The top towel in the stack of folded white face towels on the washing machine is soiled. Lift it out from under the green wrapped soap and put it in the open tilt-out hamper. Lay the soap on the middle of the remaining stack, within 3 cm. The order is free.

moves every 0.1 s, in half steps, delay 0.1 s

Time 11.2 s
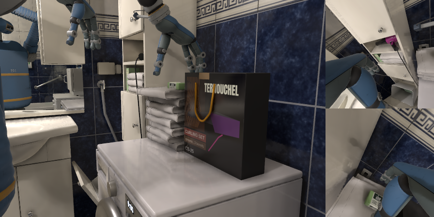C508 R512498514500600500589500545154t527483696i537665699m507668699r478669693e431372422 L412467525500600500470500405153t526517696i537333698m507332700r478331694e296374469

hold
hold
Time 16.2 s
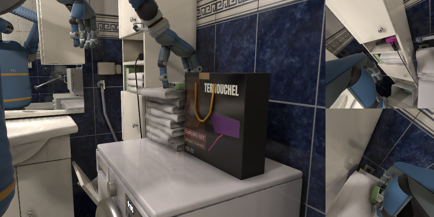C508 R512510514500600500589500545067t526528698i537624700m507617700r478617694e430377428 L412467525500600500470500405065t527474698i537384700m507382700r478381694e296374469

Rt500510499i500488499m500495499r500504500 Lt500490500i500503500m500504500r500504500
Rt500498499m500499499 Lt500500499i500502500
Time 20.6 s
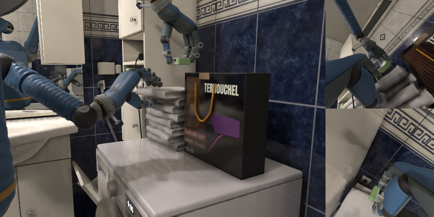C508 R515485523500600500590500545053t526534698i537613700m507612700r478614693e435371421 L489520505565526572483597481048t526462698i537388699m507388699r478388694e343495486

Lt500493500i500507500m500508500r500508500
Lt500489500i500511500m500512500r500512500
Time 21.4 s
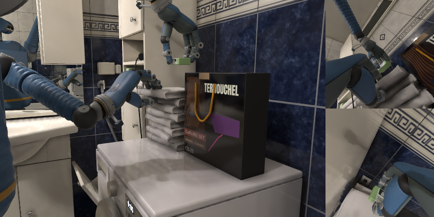C508 R515485523500600500590500545053t526534698i537613700m507613700r478614693e435371421 L489520505565526571483597481026t527451697i537400699m507399699r478402694e343495486

Li500513496m500508497
Rt500512498m501494498r500499500 Li499514496r500504499
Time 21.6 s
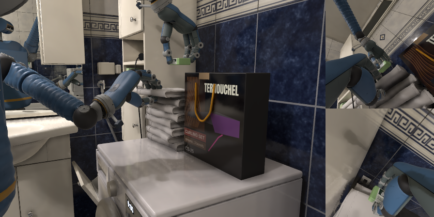C508 R515485523500600500590500545053t526534698i537613700m507613700r478614693e435371421 L489520505565526571483597481021t527447696i537401699m507400699r478402694e343495486

Lm501508497
Lt502481495m501507498r500504499
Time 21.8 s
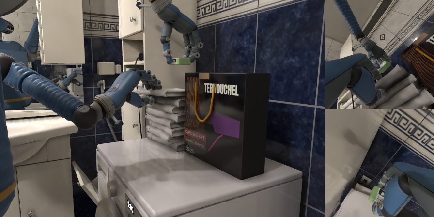C508 R515485523500600500590500545053t526534698i537613700m507612700r478613693e435371421 L489520505565526571483597481019t527447696i536402699m507402699r478404693e343495486

Li500513496
hold
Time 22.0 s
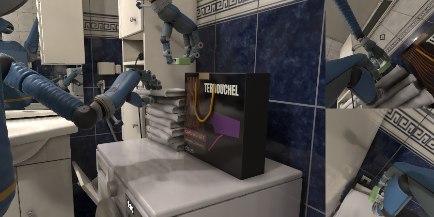C508 R515485523500600500590500545053t526534698i537613700m507612700r478613693e435371421 L489520505565526571483597481018t527446696i536402699m507402699r478404693e343495486

Lt501480494i500515496m500508497
hold
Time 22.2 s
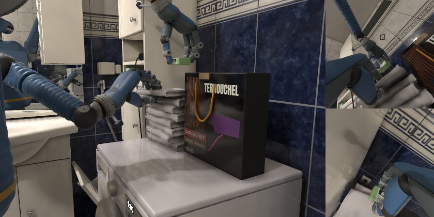C508 R515485523500600500590500545053t526534698i537613700m507612700r478613693e435371421 L489520505565526571483597481018t527446696i537402699m507402699r478404693e343495486

L489482495
L477452487
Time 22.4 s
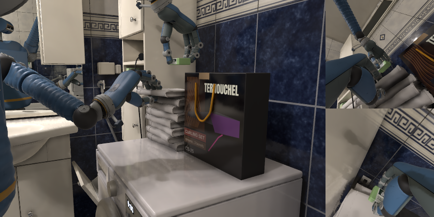C508 R515485523500600500590500545053t526534698i537613700m507612700r478613693e435371421 L489520505565526571483597481018t527446696i537403699m507402699r478404693e343495486

L452434475498502503500
L419440459494504508500e441456544
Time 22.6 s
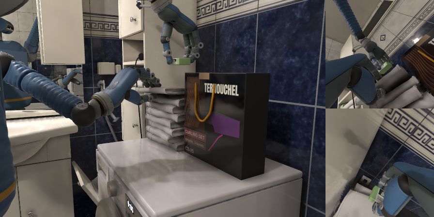C508 R515485524500600500590500545053t526534698i537613700m507612700r478613693e435371421 L487516504565526571483597481018t527446696i537402700m507403699r478404693e342494487

L392456448493504514500e423458549
L378470441492506516500e415462546
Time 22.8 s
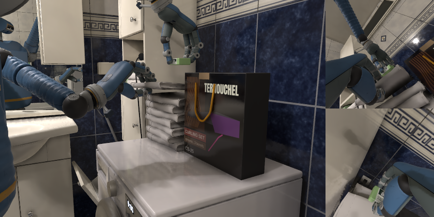C508 R515485523500600500590500545053t526534698i537613700m507612700r478613693e435371421 L481512501565530570479596479018t527446696i537402700m507403699r478404693e337489491

L374476440492506516500e413464542
L371480444492506516500e411464538
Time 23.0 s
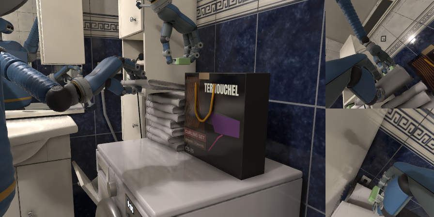C508 R514485523500600500590500545053t526534698i537613700m507612700r478613693e435371421 L471509496565535568474594477018t527446696i537402700m507403699r478404693e330486496

L373482467489506519500e405452537
L377486499486504527500e389438538
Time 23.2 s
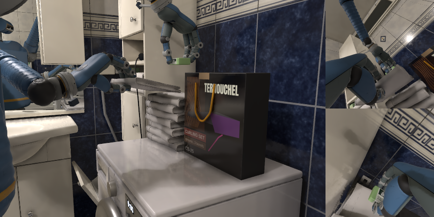C508 R515485523500600500590500545053t526534698i537613700m507612700r478613693e435371421 L461508491564540566469592475018t527446696i537402700m507403699r478404693e322483499

L387488542483504532500e374420535
L401494578481504535500
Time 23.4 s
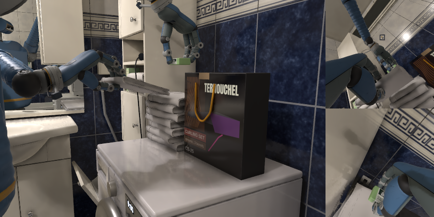C508 R515485523500600500590500545053t526534698i537613700m507612700r478613693e436371421 L451507491562547563462588472018t527446696i537402700m507403699r478404693e313478502

L413496603480502537500
L421498616480502537500e376388512
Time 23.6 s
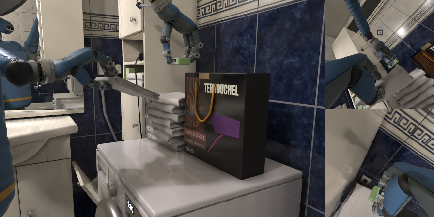C508 R515485523500600500590500545053t526534698i537613700m507612700r478613693e436372421 L443508497557557559453582468018t527446696i537402700m507403699r478404693e302471505

L426502619480502537500e384390500
L428506620481502535500e396396492
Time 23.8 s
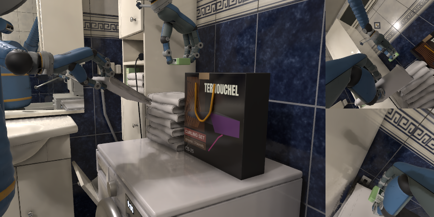C508 R515485524500600500590500545053t526534698i537613700m507612700r478613693e436371421 L437508507551566556444574463018t527446696i537402700m507403699r478404693e291462506

L429512621480502533500e415404486
L434522622481500531500t500481494r501503499e435418485
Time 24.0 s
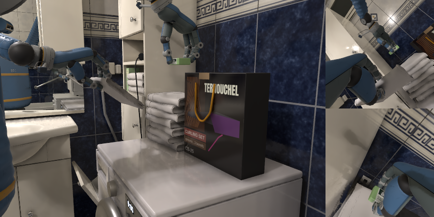C508 R515485523500600500590500545053t526534698i537613700m507612700r478613693e436371421 L431510516544574551436566460018t527446696i537402700m507402699r478404693e282453506

L439532621484498528500e451432486
L443544619486498527500e476448489
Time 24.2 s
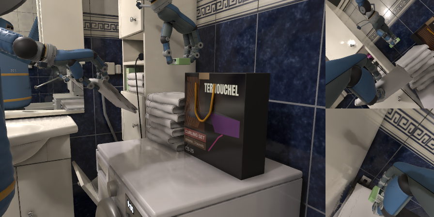C508 R515485523500600500590500545053t526534698i537613700m507612700r478613693e436371421 L426512526537580547430557457018t527446696i537402700m507403699r478404693e275445505

L446552618488498525500
L449558618488498525500
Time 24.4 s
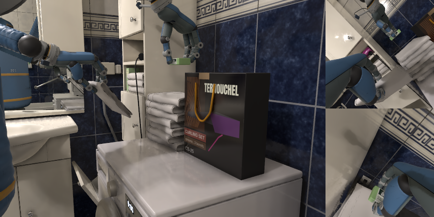C508 R515485523500600500590500545053t526534698i537613700m507612700r478613693e436371421 L421517535530585543426549455018t527446696i537402700m507402699r478404693e272440504

L451566614486498527500
L456576608485498529500e553454497
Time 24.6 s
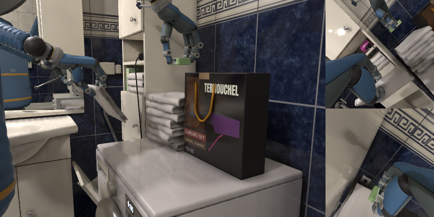C508 R515485524500600500590500545053t526534698i537613700m507612700r478613693e436371421 L417522545523589539422541453018t527446696i537402700m507402699r478404693e272436503

L463590593489498527500
L470604579494498520500
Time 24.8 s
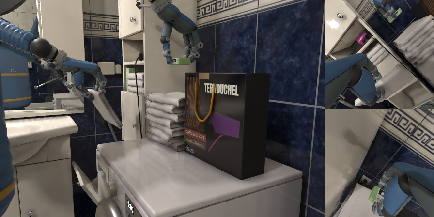C508 R515485523500600500590500545053t526534698i537613700m507612700r478613693e436371421 L413529553516593535419532451018t527446696i537402700m507402699r478404693e275432502

L477618559497498512500e545552516
L483630539500498507500e537586520
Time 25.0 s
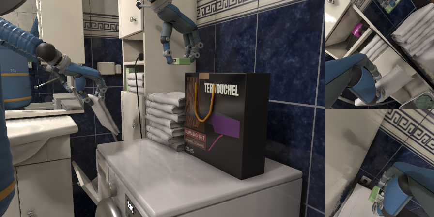C508 R515485523500600500590500545053t526534698i537613700m507612700r478613693e435371421 L411539561510594531417525450018t527446696i537402700m507402699r478404693e282432503

L490638522501498506500e528600519
L495644511501498506500e532610517
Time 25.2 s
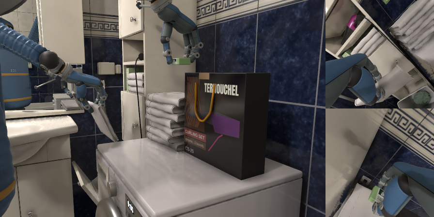C508 R515485524500600500590500545053t526534698i537613700m507612700r478613693e435371421 L410547563508595531417523450018t527446696i537402700m507402699r478404693e283435504

L499644504e534612514
L499644504499500504500t499482495i500515495e535612509
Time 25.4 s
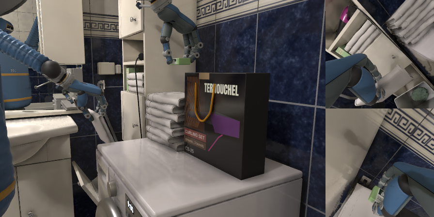C508 R515485523500600500590500545053t526534698i537613700m507612700r478613693e435371421 L409559564506595530417521449018t527446696i537402700m507402699r478404693e286442505

L502620501e530594506
L498580499
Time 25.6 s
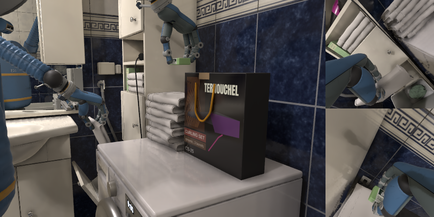C508 R515485523500600500590500544053t526534698i537613700m507612700r478613693e435371421 L410572564504595529416519449018t527446697i537402700m507403699r478404693e290454506

hold
Rt501512498i499494499r500499500
